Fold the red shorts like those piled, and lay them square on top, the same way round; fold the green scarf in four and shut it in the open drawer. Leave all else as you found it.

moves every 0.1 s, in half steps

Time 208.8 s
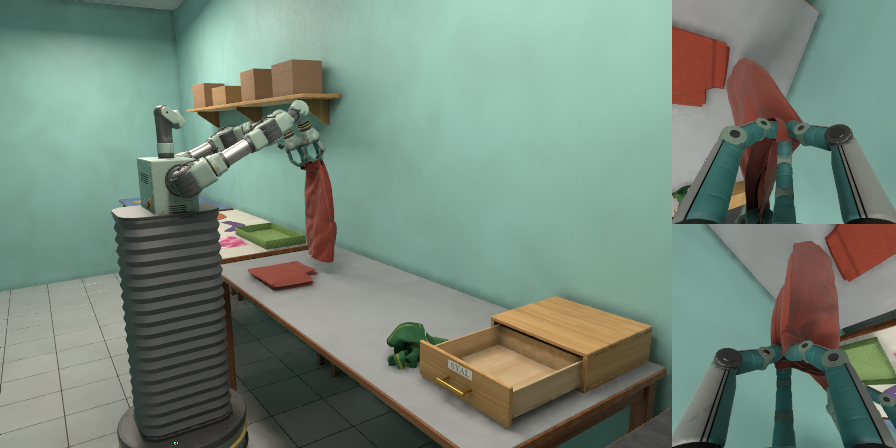C512 R475542825534590528424509565003t500490642i508504642m491505643e427509746 L456550857541589518511475596003t500510643i507496641m490495643e364516855

R542498521507502487500 L538500529507498489500
R527496510 L523498518
hold
hold
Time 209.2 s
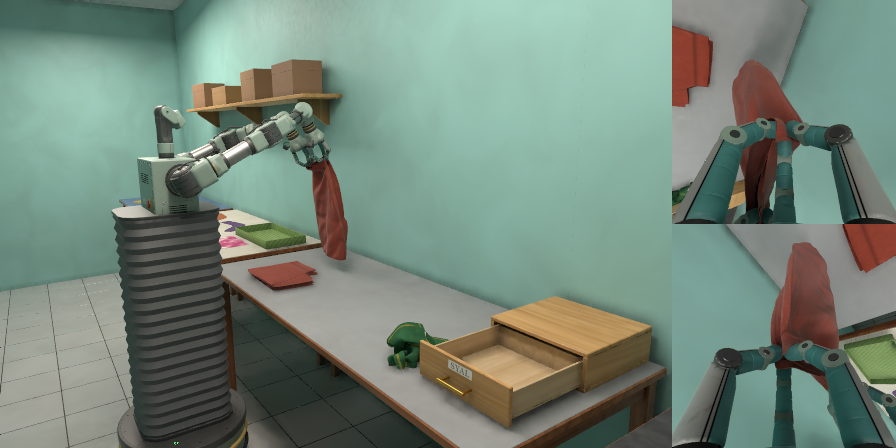C512 R481542829539587530425510565003t500490642i508504642m491505643e426512750 L461550860545587521510472596003t500510643i507496641m490495643e366518853

L496498502502500498500
L494498502
hold
hold
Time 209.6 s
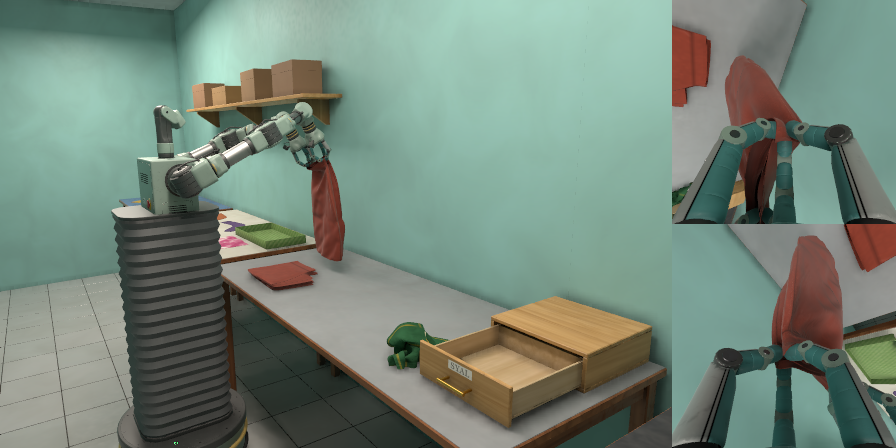C512 R481542829539587530425511565003t500490642i508504642m491505643e426512750 L462550860545587521510472595003t500510643i507496641m490495643e366518853

hold
hold
hold
hold
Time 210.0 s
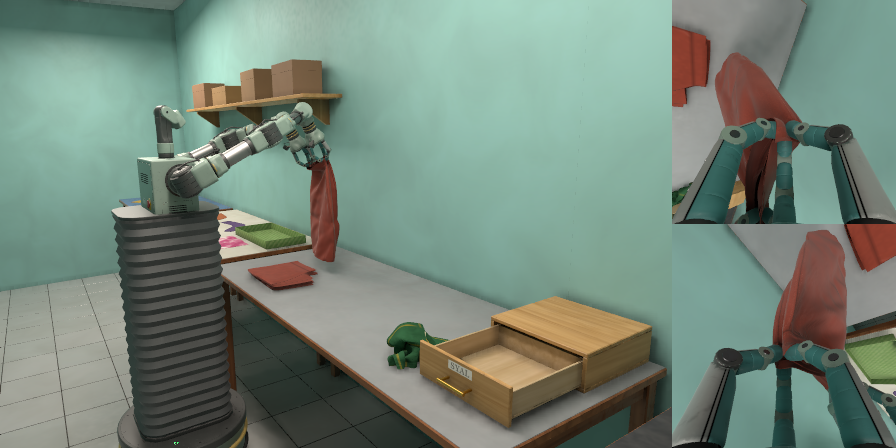C512 R481542829539587530425511565003t500490642i508504642m491505643e426512750 L462550860546587521510472595003t500510643i507496641m490495643e366519853

hold
hold
hold
hold
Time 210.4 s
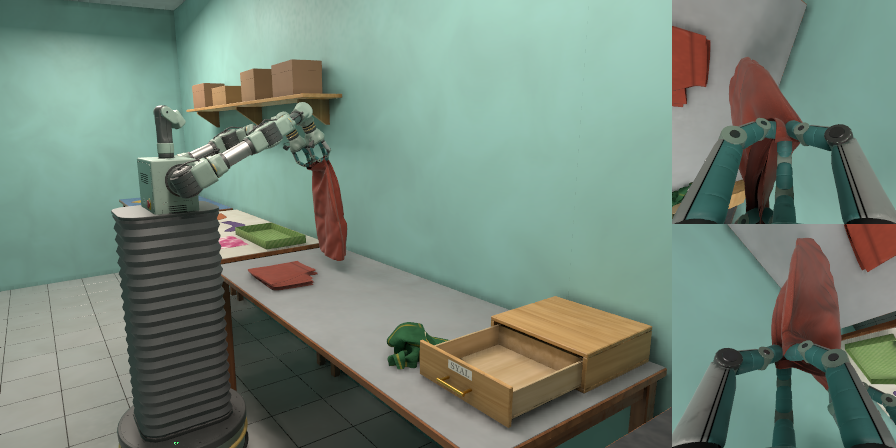C512 R481542829539587530425511565003t500490642i508504642m491505643e426512750 L462550860546586521510472595003t500510643i507496641m490495643e366519853

hold
hold
hold
hold
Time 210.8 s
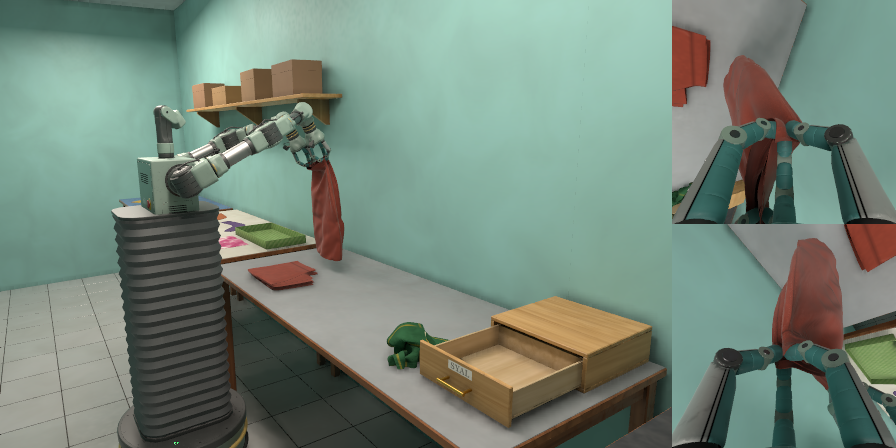C512 R481542829539587530425511565003t500490642i508504642m491505643e426512750 L462550860546586521510472595003t500510643i507496641m490495643e366519853

hold
hold
hold
hold
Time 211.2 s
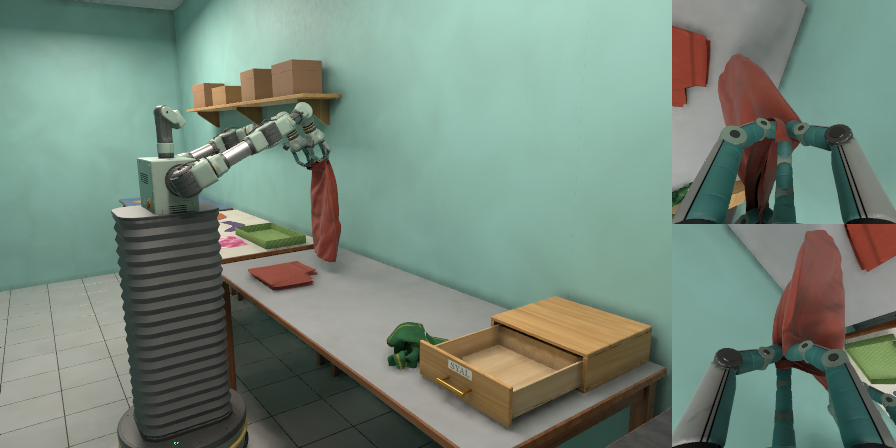C512 R481542829539587530425511565003t500490642i508504642m491505643e426512750 L462550860546586521510472595003t500510643i507496641m490495643e366519853

hold
R497502492 L494504500
R497512492500500500500 L492514501500500502500
R493526488500500502500 L490530499498500504500
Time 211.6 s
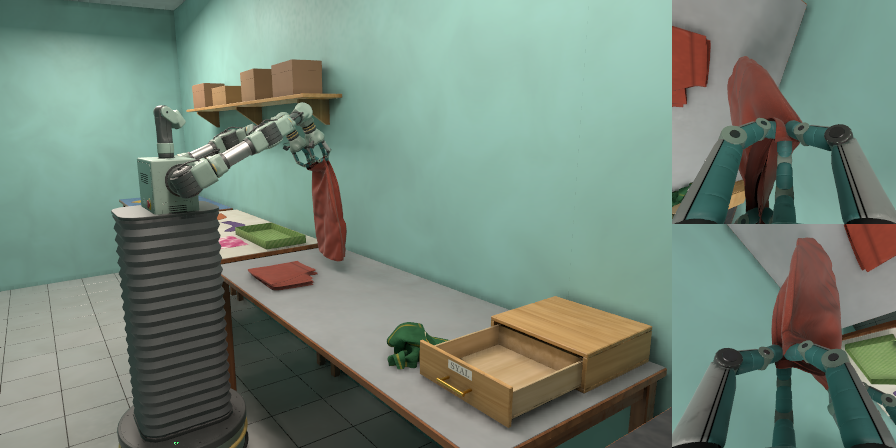C512 R481543829539587530425511565003t500490642i508504642m491505643e427512750 L462551860545587521510472595003t500510643i507496641m490495643e366519853

R491536487498500504500 L486540497
R487542483498500504500 L481548493496500506500
R480544479498500506500 L477548492496500506500
R474544476497500508500 L471548488495500508500
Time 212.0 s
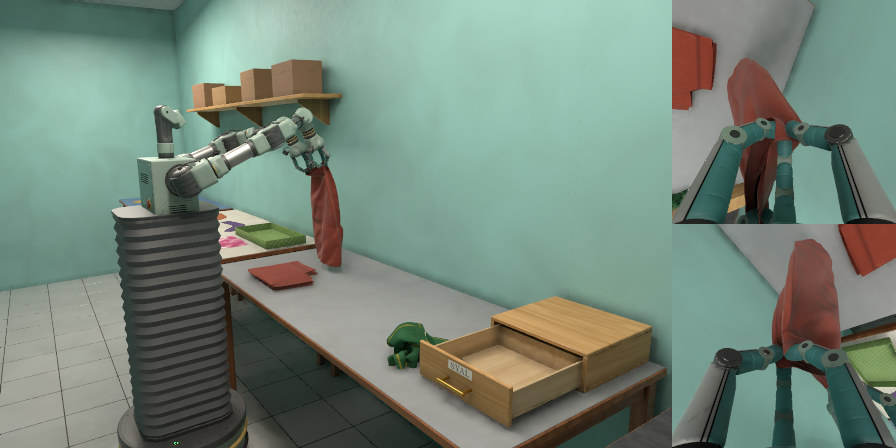C512 R479550827537588530424509565003t500490642i508504642m491505643e430515746 L460558859543588519511474596003t500510643i507496641m490495643e366522856

R468542472493500511500 L465546485493500511500
R459540467491500513500 L456546479493500513500
R451540464491500513500 L450546476491500515500
R445540460491500513500 L444544472491500517500
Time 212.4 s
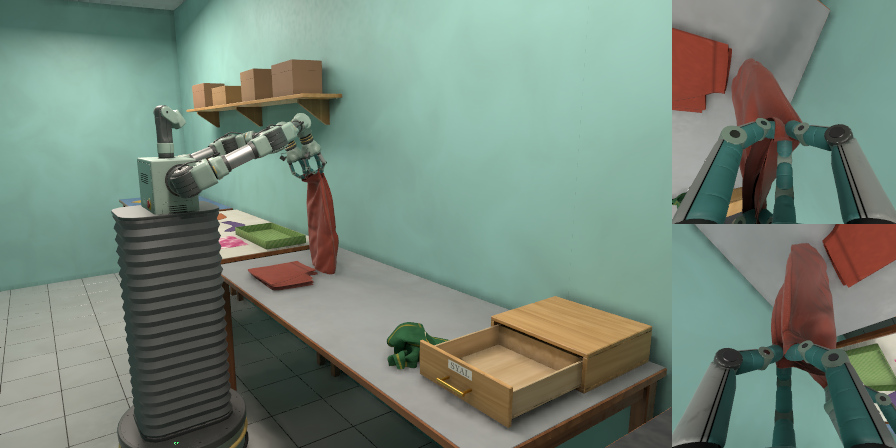C512 R474557824531591527424507564003t500490642i508504642m491505643e433516742 L455565856538591516513478597003t500510643i507496641m490495643e364525860

R443538458491500515500 L442542470491500517500
R442536456491500515500 L439540469491500515500
R442536456491500515500 L439538469493500515500
R441536458491498515500 L439538469493500515500
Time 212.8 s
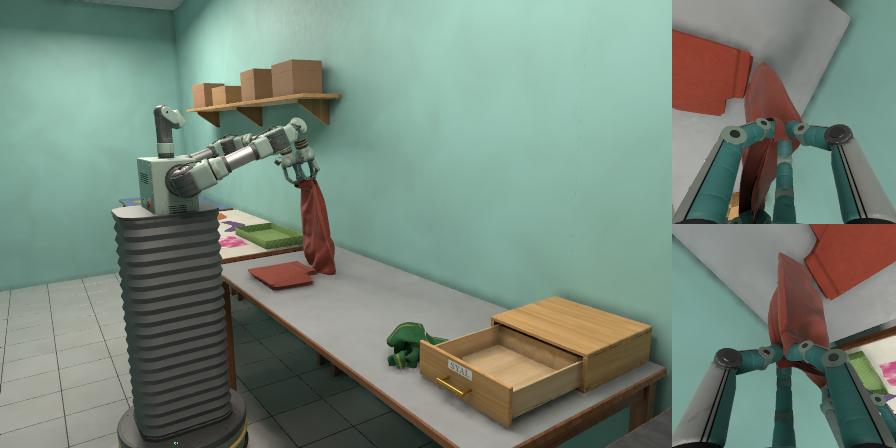C512 R465563818524594523423504564003t500490642i508504642m491505643e435518736 L447572851531594511514484598003t500510643i507496641m490495643e361527864

R438534457491500515500 L437536469493500515500
R436534457491500515500 L435536469491500515500
R436532455491500513500 L435534467491500515500
R436530455491498513500 L435532467491500515500
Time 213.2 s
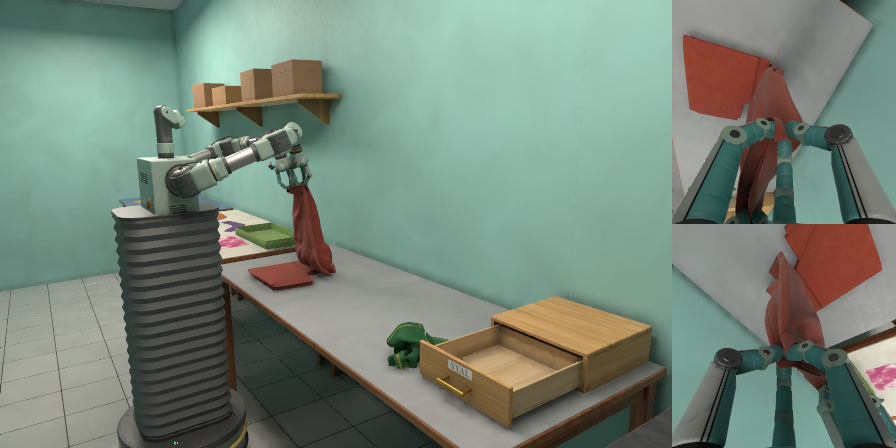C512 R455569813517597519422501563003t500490642i508504642m491505643e437519731 L438577845524597507516489598003t500510643i507496641m490495643e358529868

R434528455491498515500 L435532465491502515500
R434526455491500515500 L433530465491502515500
R434526453491500515500 L431528463493500515500e489524517
R434524453491500513500 L431526463493500515500
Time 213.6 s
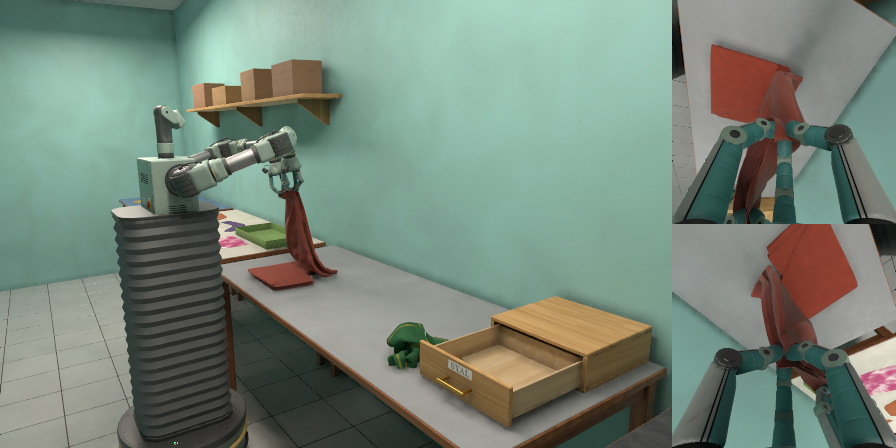C512 R445574806510598515422498563003t500490642i508504642m491505643e439521727 L428582840518598502517495598003t500510643i507496641m490495643e355531871

R432522453491500513500 L431524463493500515500
R430520453491500513500 L431524463493500515500
R430520453491500513500 L429524461493500515500
R430520453491498513500 L429522461493500515500
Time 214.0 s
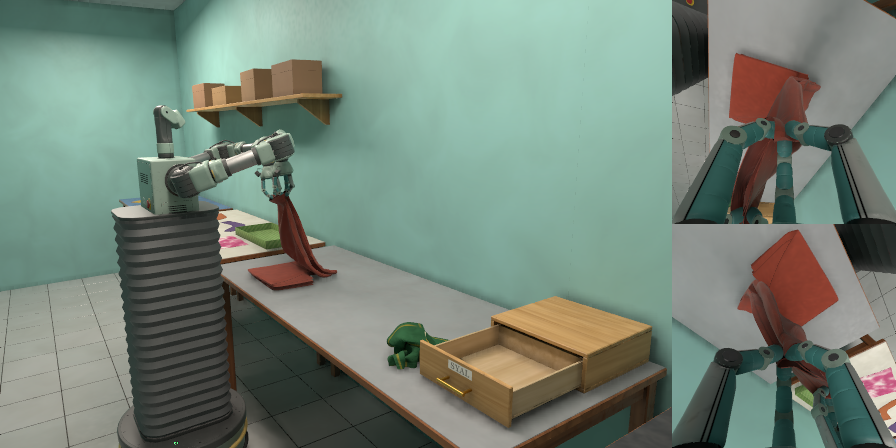C512 R435579800504599511422496562003t500490642i508504642m491505643e440523724 L418586833511599498518500598003t500510643i507496641m490495643e353534873

R430518453491498513500 L429520461493500515500
R430516453491498513500 L429518461493502515500
R432514453491500513500 L429516461493502515500
R434512453493500513500 L431514463493500513500
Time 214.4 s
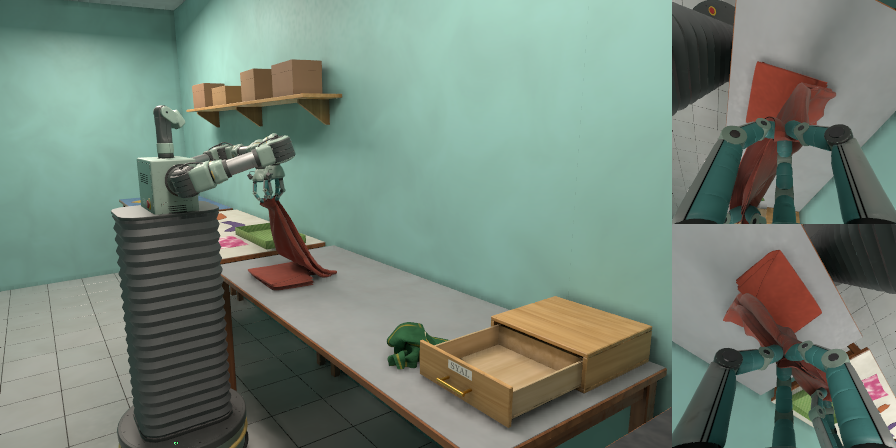C512 R425582794497600507422494562003t500490642i508504642m491505643e441525721 L408589827504600494518505598003t500510643i507496641m490495643e351537875

R436510455493500513500 L433512463493500511500
R436508457493500511500 L435512465495500510500
R436508457493500511500 L435512465495500510500
R439506459493500509500 L437510465495500510500
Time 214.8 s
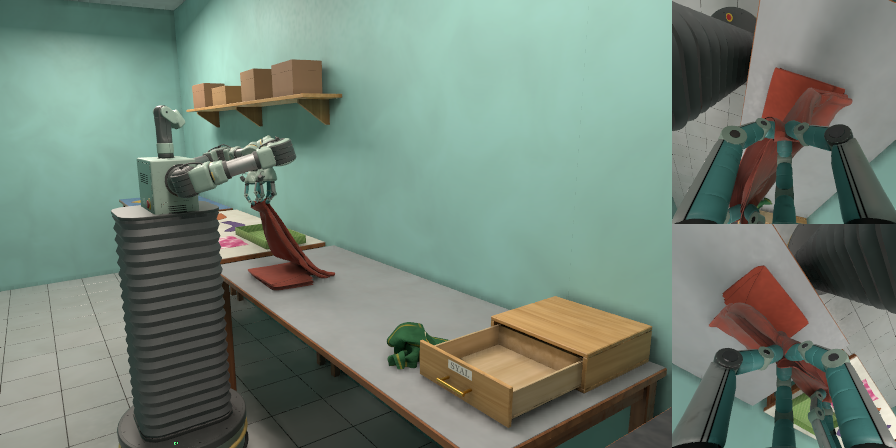C512 R415584788492600504422491562003t500490642i508504642m491505643e442527719 L399591821499600491518509598003t500510643i506496641m490495643e350539877

R441504458495500508500 L439508467495500510500
R449502464495498508500 L446506472
R460502471 L456504477497500508500
R472500480496500504500 L469502486
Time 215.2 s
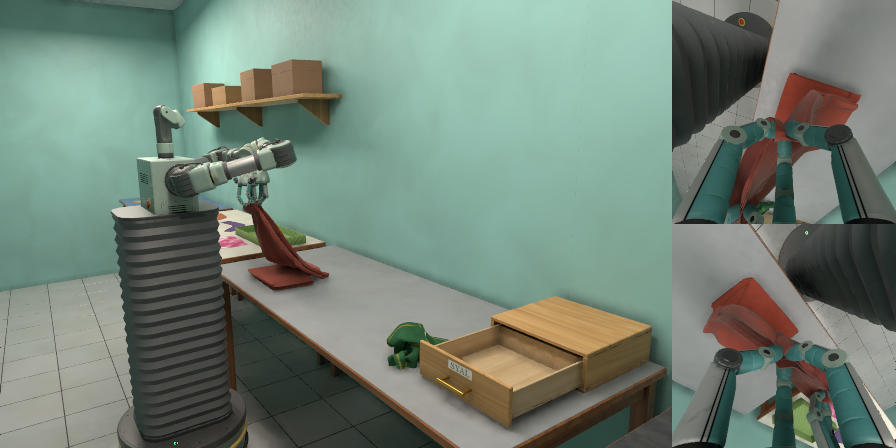C512 R407585783488599501422490562003t500490642i508504642m491505643e443529718 L391593817495599488518512598003t500510643i506496641m490495643e350542877

hold
hold
hold
hold
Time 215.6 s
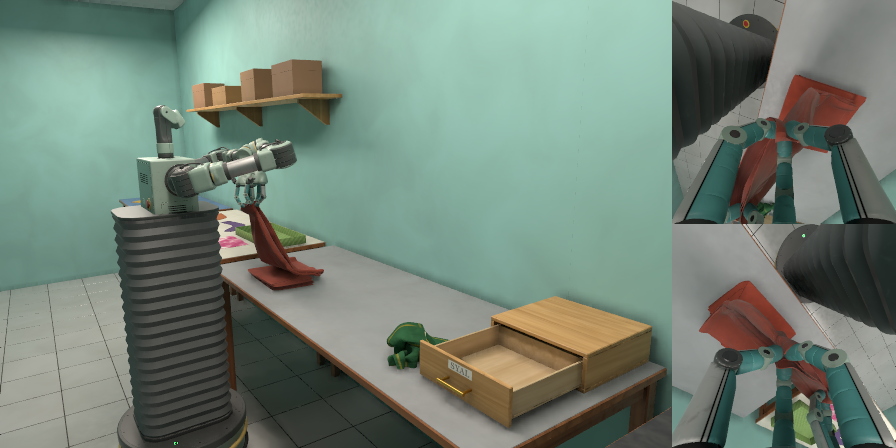C512 R406586782487599501422489562003t500490642i508504642m491505643e443530718 L389593816494599488518513597003t500510643i506496641m490495643e349542877

hold
hold
hold
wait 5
R493494492 L492498499
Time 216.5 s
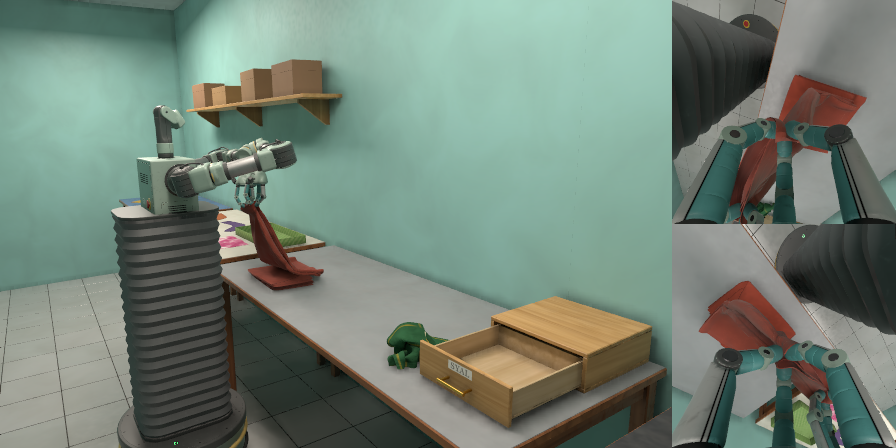C512 R406586782487599501422489562003t500490642i508504642m491505643e443530718 L389593816494599488518513597003t500510643i506496641m490495643e349542877

R489492489498500502500 L488496497
R485490485 L481496493
R481490481496498502500 L477494492500502502500
R476490480 L475494490
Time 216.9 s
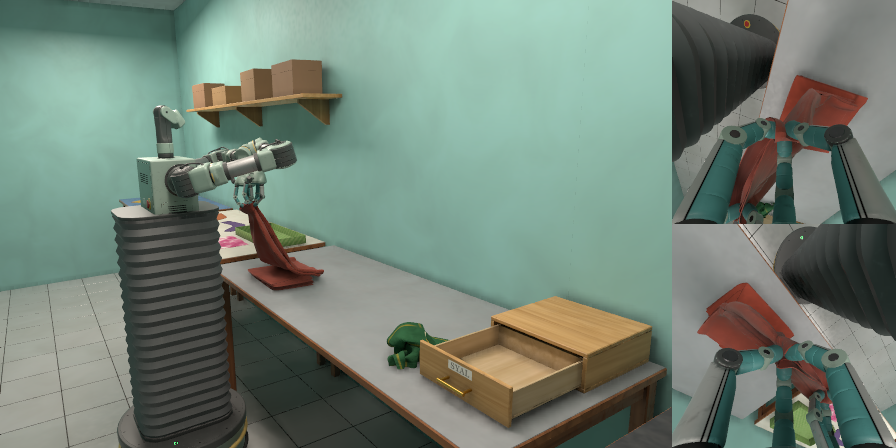C512 R404585781486599500423489562003t500490642i508504642m491505643e443530718 L388593815494599488518513597003t500510643i506496641m490495643e349542878

R474488480 L473494488
R472488480496500502500 L473494488500500504500
R474488480 L471494488
R477488482 L475494490
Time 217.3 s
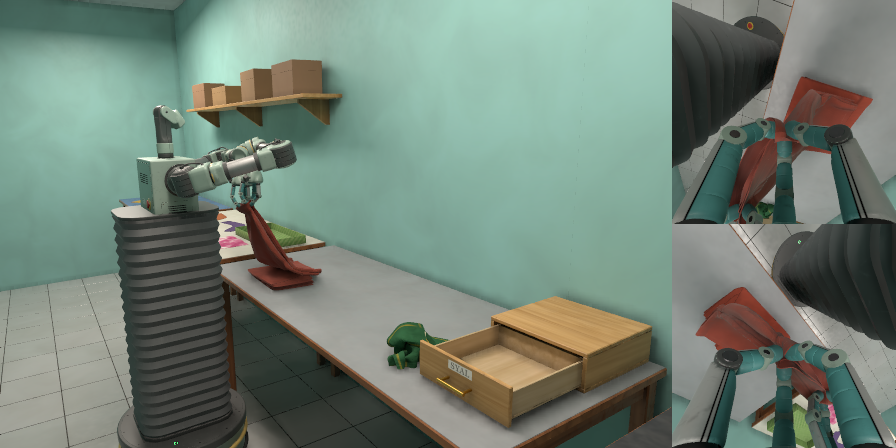C512 R400584779485599499422489562003t500490642i508504642m491505643e443529718 L384592813493599487519514597003t500509643i506496641m490495643e349542877

R481490483498500502500 L479496492
L484496495
hold
L492498501
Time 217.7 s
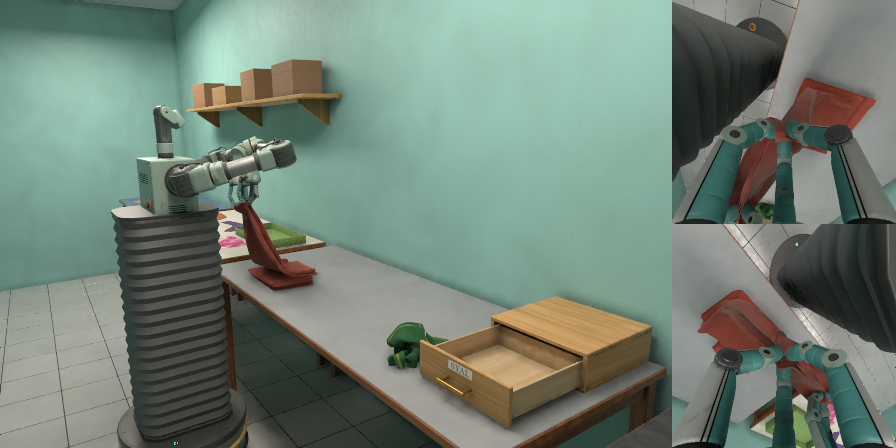C512 R398583777485599499422489562003t500490642i508504642m491505643e443529718 L382591811492599487518514597003t500509643i506496641m490495643e350542877

hold
hold
hold
hold
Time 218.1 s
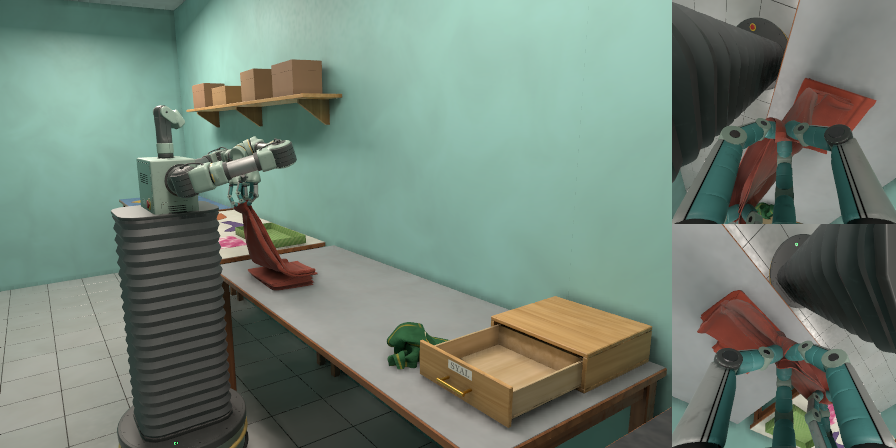C512 R398583777484599499422488562003t500490642i508504642m491505643e443529718 L382591811492599487518514597003t500509643i506496641m490495643e350542877

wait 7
R498496494 L494502502
R498506494e500506498 L494510502e500512500
R498522494e500522498 L494528502e500528500
R498544494e500542498 L494548502e500546500
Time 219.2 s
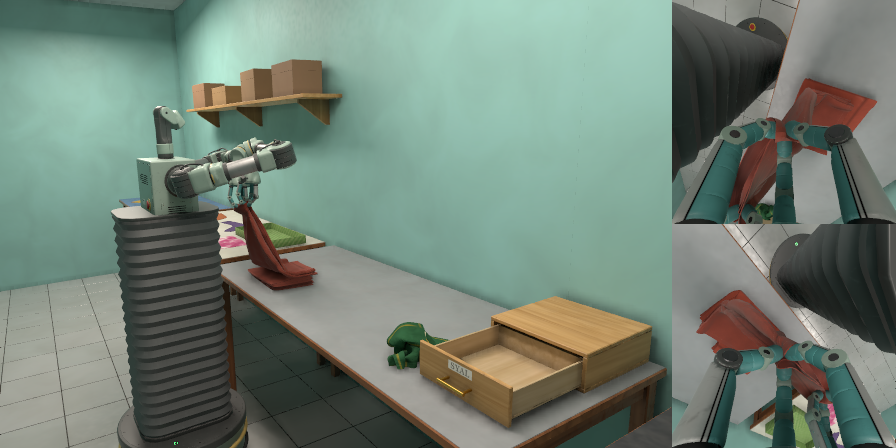C512 R398586777484599499422488562003t500490642i508504642m491505643e443530718 L382594811492599487518514597003t500509643i506496641m490495643e350543877

R498560494e502560498 L496564502e500562502
R498560494e500560498 L496562502e500562500
R500558494e500560498 L496562502e500562500
R500550494e500556498 L494554502e498556500
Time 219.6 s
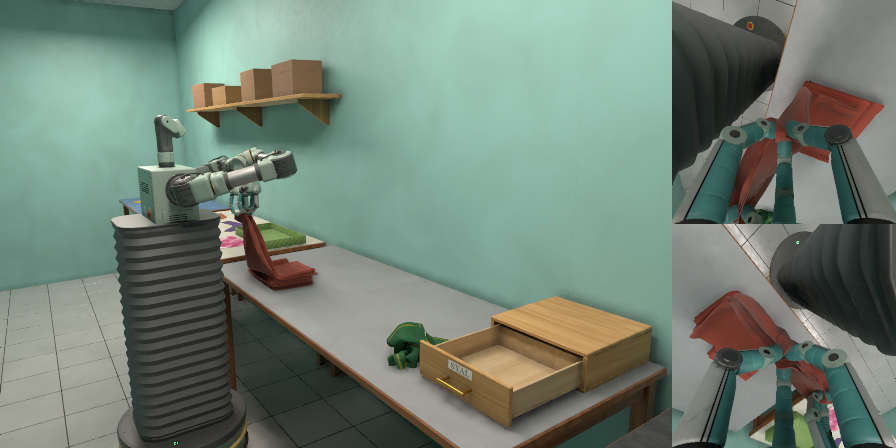C512 R398596777484599499422488562003t500490642i508504642m491505643e443539718 L382604811492599487518514597003t500509643i506496641m490495643e350553878

R498538494e498548498 L494542502e498548500
hold
Lm532518472
hold
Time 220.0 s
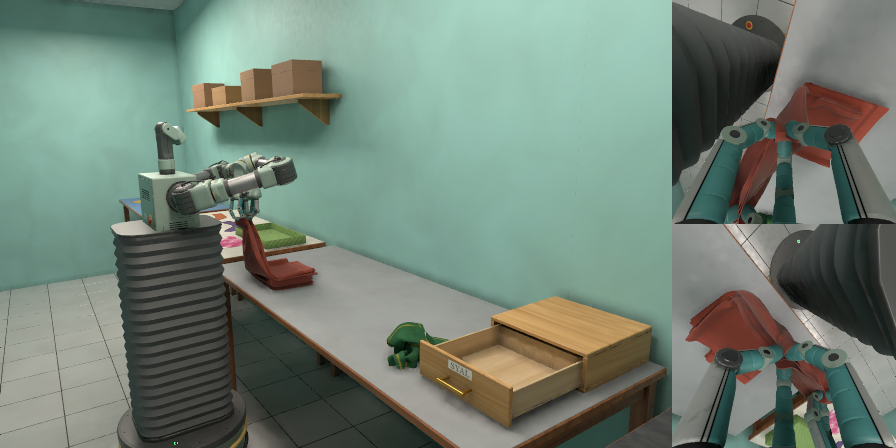C512 R398600777484599499422488562003t500490642i508504642m491505643e443545718 L382608811492599487518514597003t500509643i506496641m490495643e350559877

hold
hold
hold
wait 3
R508498499 L500500506
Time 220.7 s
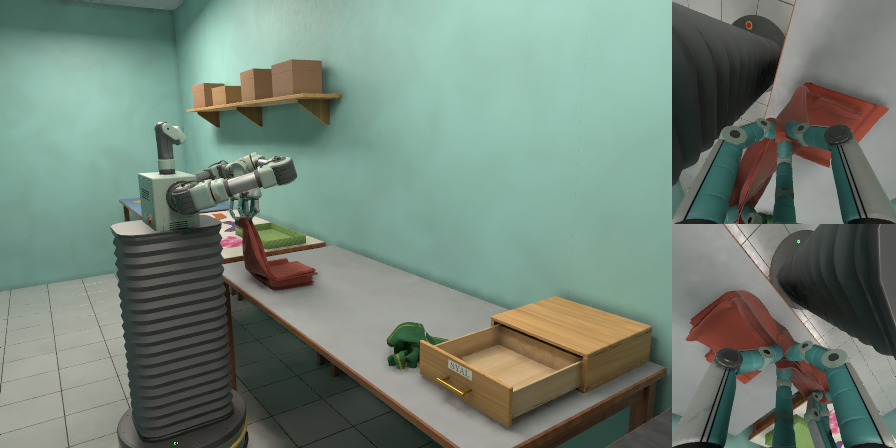C512 R398600777484599499422488562003t500490642i508504642m491505643e443545718 L382608811492599487518514597003t500509643i506496641m490495643e350559877

R518500505 L509500511
R535504513498500500500 L521502518
R546508523 L530504524
R554510528 L536508527
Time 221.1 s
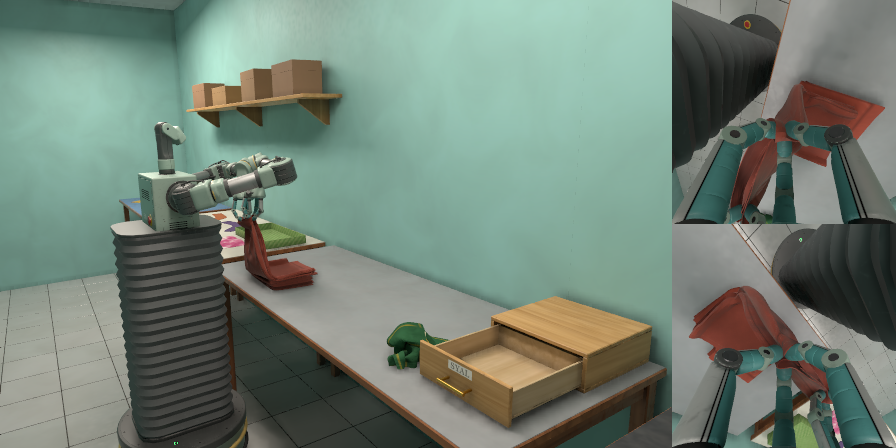C512 R402600780484599499422488562003t500490642i508504642m491505643e443545718 L385608813492599487518514597003t500509643i506496641m490495643e350558877

R556514530 L538508529500500502500
R556518530 L540512531
R554522528 L540514531
R554528528 L540520531
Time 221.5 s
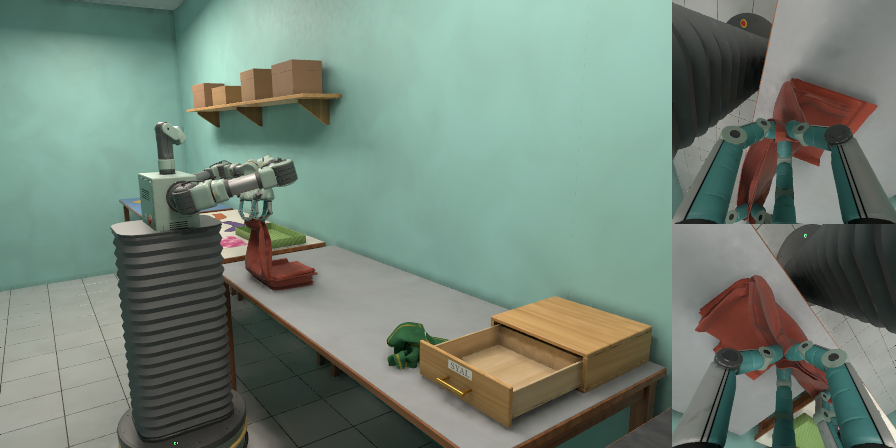C512 R412604785484599498422488562003t500490642i508504642m491505643e443547720 L393610818491599486518515597003t500510643i506496641m490495643e350559877

R552534528 L540528531t500477484
R552542528 L540536531
R550548528 L542542531
R550552528 L542546531
